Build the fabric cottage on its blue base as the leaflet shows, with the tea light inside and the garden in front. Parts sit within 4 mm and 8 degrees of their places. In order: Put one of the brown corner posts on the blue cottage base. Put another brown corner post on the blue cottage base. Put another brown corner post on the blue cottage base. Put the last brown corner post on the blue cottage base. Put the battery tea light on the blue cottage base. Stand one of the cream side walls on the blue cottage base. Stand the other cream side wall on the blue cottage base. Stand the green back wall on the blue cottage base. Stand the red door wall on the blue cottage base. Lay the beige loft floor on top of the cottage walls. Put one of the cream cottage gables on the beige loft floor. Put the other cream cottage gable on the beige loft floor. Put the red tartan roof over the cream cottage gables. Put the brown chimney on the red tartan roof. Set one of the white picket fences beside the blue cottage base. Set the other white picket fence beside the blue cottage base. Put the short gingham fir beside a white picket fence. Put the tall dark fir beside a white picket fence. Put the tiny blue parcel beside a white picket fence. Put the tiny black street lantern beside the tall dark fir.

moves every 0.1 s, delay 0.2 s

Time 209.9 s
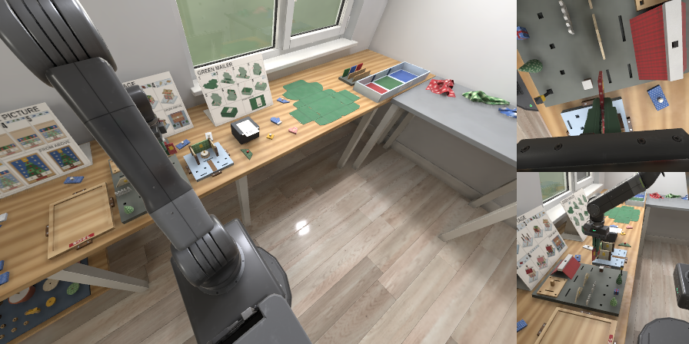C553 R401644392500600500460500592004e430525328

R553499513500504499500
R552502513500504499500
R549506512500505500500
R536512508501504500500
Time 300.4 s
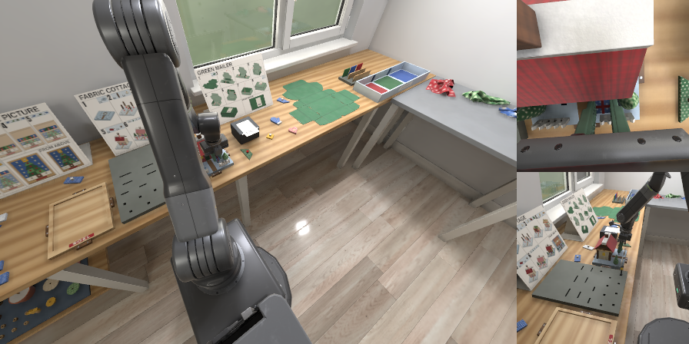C553 R451667398492599513583500555019e451528345

hold
R501502499
R501504498
R500505498
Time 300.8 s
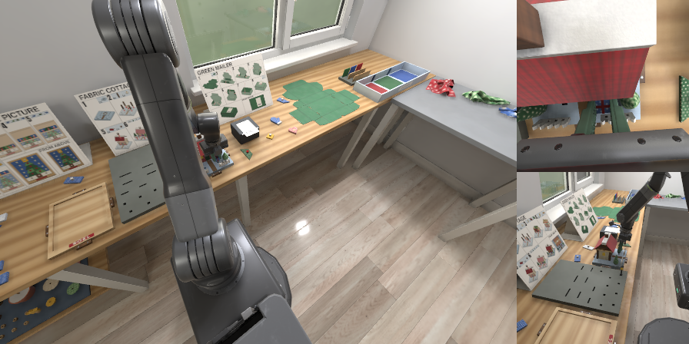C553 R450668398492599513583500555019e451529345

R500505499
R500506500
R500506499
hold
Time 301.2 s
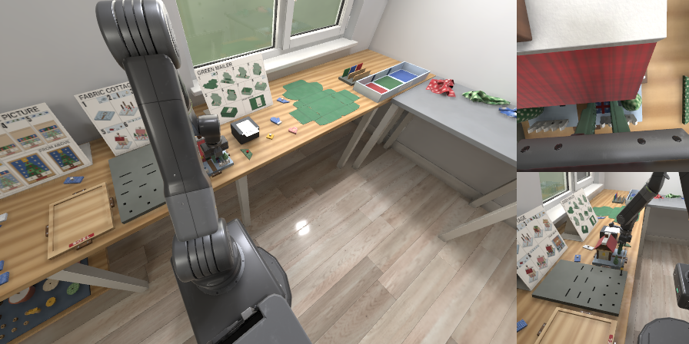C553 R451670397492599513583500555019e451530346

hold
hold
R500499499500500500510
R500499499500500500506
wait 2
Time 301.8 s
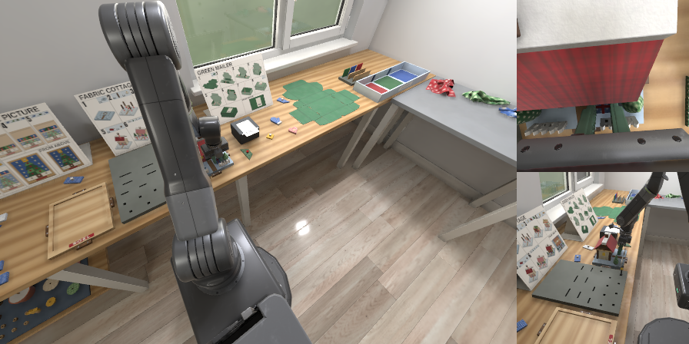C553 R450671397492599512583500555019e451531347

hold
hold
R499491498
R497476496
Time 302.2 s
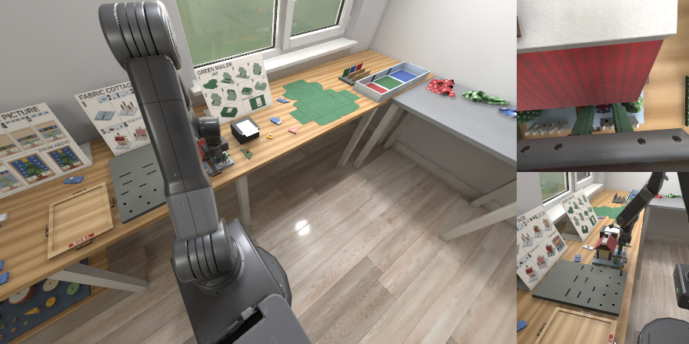C553 R450671397492599512583500555025e451531347

R489469487500500500505
R477472475
R468478467
R465483464
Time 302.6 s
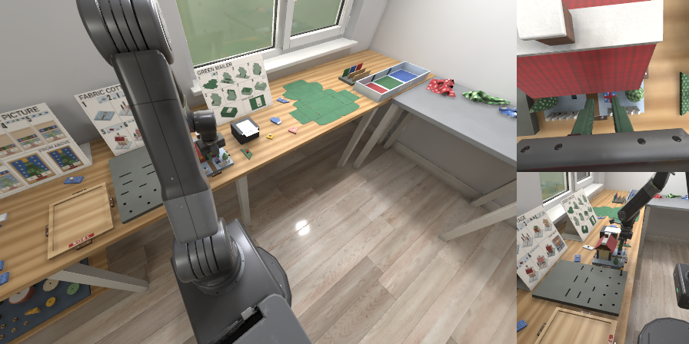C553 R447661393492599512583500555026e451525340

R465487463
R464489463
R464492463
R464495463
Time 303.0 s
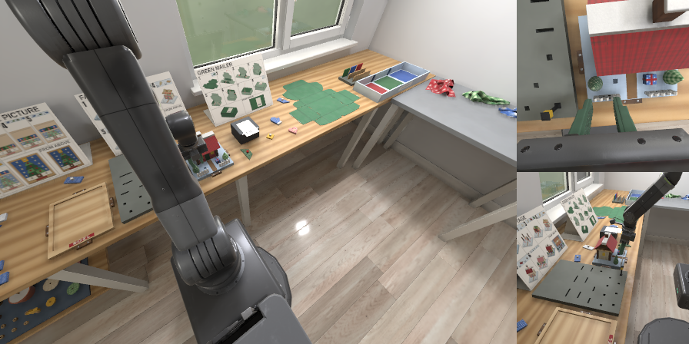C553 R432654378492599513583499555030e446518325

R469500468
R478506476
R487508486
R495504495
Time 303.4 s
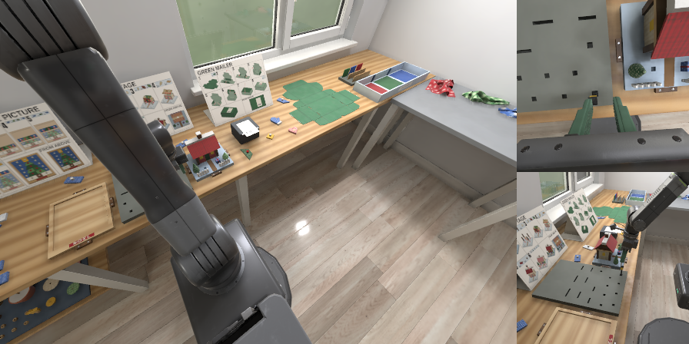C553 R417653363492599513583499555030e441515314

R500500499500500501500
hold
hold
R500500499
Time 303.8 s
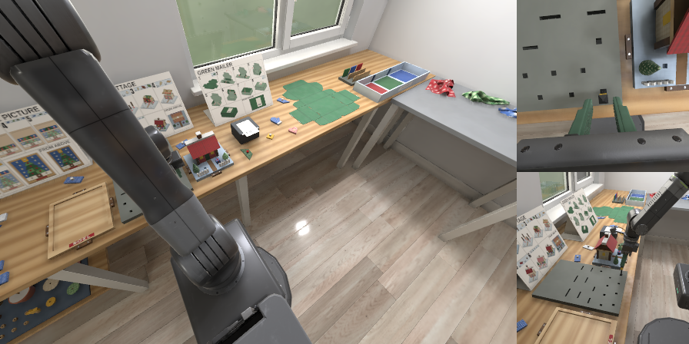C553 R415655361492599513583500555030e438516313

R500501499
R500508500
R501516500
R501517500
R501513499
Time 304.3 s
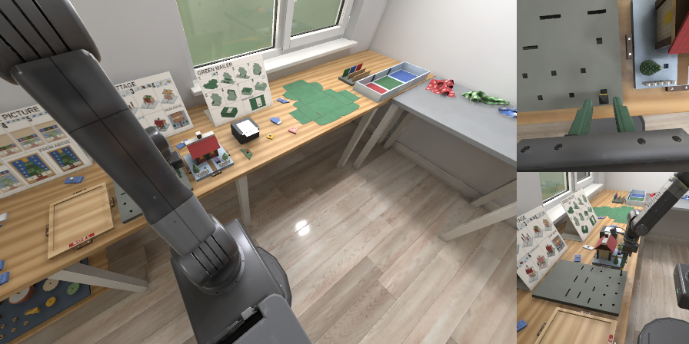C553 R415657361492599513583500555030e437517314

R500507499
hold
hold
R501499500500500500480
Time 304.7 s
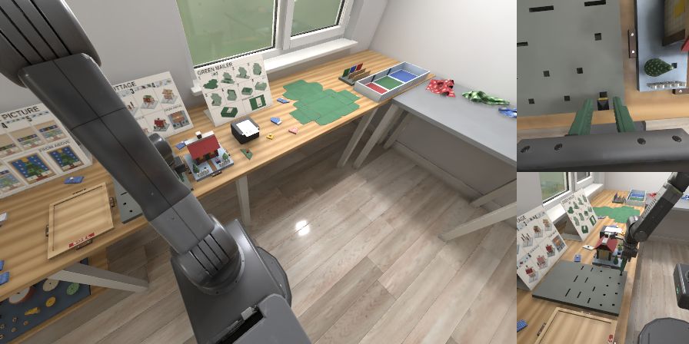C553 R415663361492599512583500555030e432520319

hold
hold
R500500499
hold
hold
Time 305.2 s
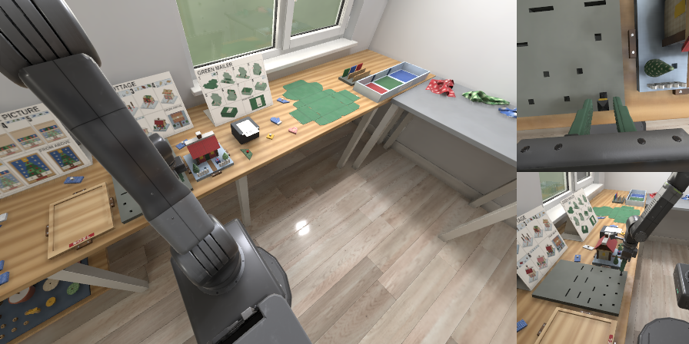C553 R415663361492599512583500555024e432520319

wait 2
R501500499500500500490
hold
R501498500
R500492500
R501484501
R507473507
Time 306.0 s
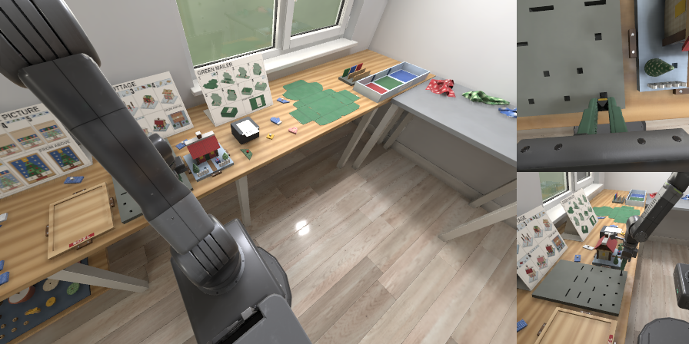C553 R415662361492599513583500555015e433520318

R514466516
R521468525
R526474533
R530485538
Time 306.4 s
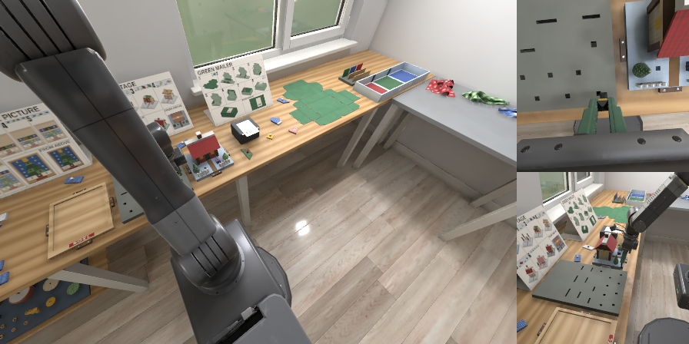C553 R419650366491599512583500555015e445514312

R531497539
R527515534
R521530526
R512533515
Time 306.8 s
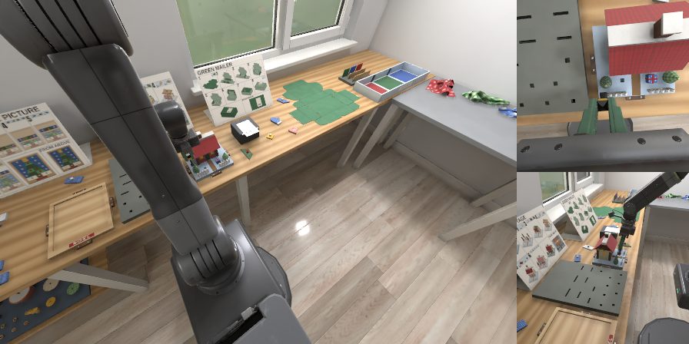C553 R430645380491599512583501555015e449514317

R505527506
R502515500
hold
hold
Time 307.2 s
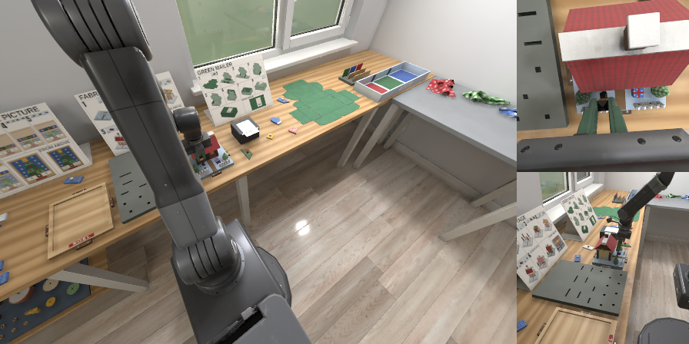C553 R436658388492599512583500555015e446522332

hold
R499502499499500501500
R499505499
R500506500500500501500
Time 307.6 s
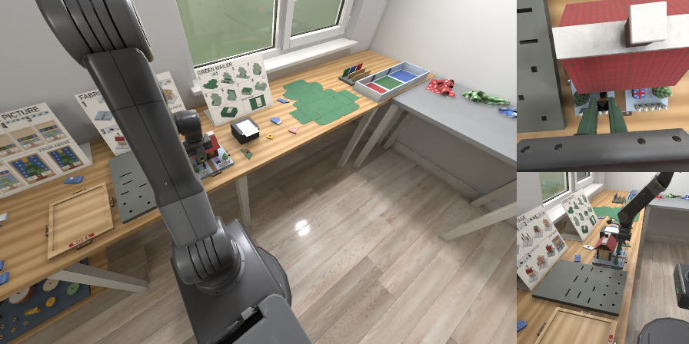C553 R436659388492599512583500555015e446522333

R501506499
R501506499
R500505499
R500503499
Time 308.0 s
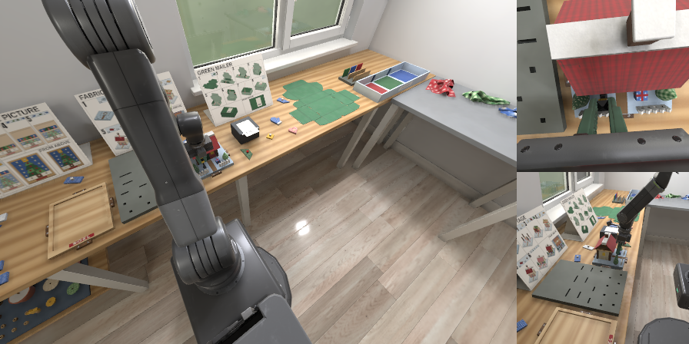C553 R436661388490599512583502555015e446523334

hold
hold
R500499499
hold
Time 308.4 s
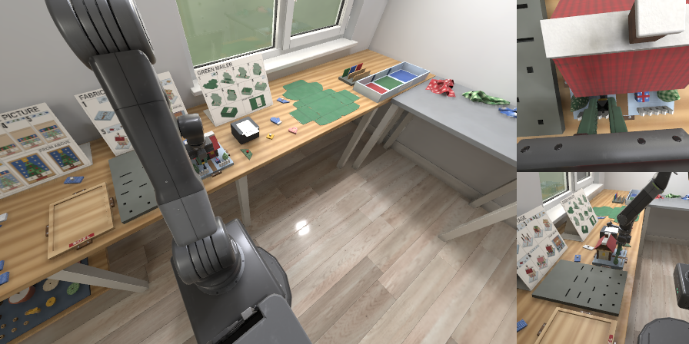C553 R436663388490599512583501555015e445524335

hold
hold
R500500499500500500510
R500500499500500500506
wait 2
R501494499
R501480499
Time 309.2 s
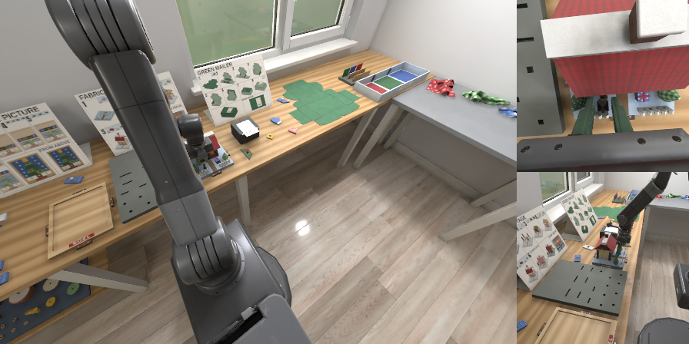C553 R436663388491599512583501555025e445524336

R502467500
R505458500
R510454501500500499540
R517455502500500499540
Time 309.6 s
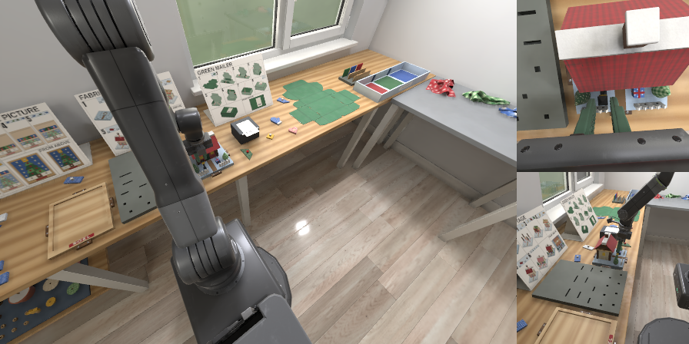C553 R437652388490599512583501555021e450518326

R520461502500500499540
R516469501500500500540
R509479501501500500540
R504490500500500499540
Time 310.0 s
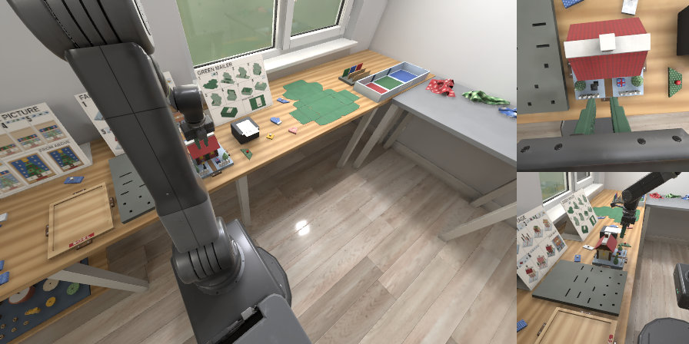C553 R443636389491599512583501555024e456513316

R501498500500500499540
R500500500500500500540
R500500499500500500540
R500500499500500500524
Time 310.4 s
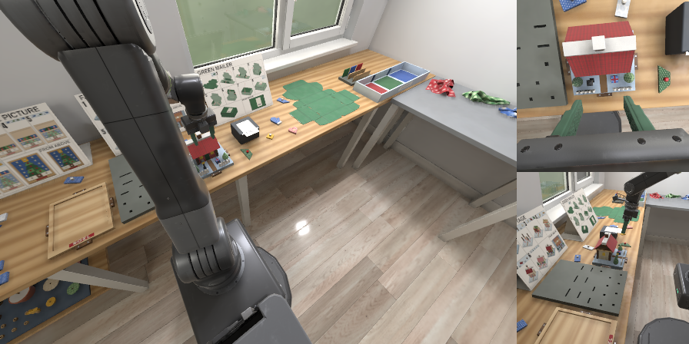C553 R446630390492599513583500555075e458511313

hold
hold
hold
hold
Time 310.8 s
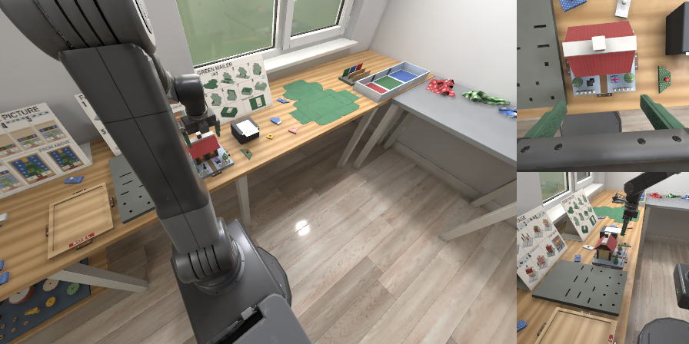C553 R446630390492599512583500556110e458511313

hold
hold
hold
hold
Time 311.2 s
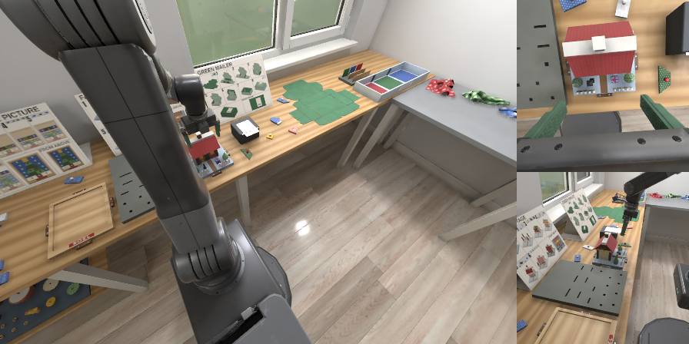C553 R446630390492599512583500555110e458511313

hold
hold
hold
hold
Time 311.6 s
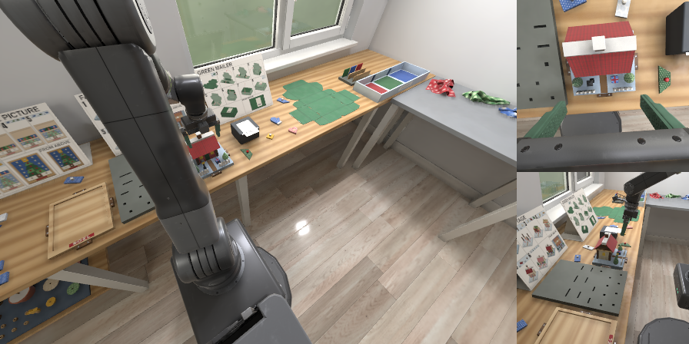C553 R446630390492599512583500556110e458511313

done
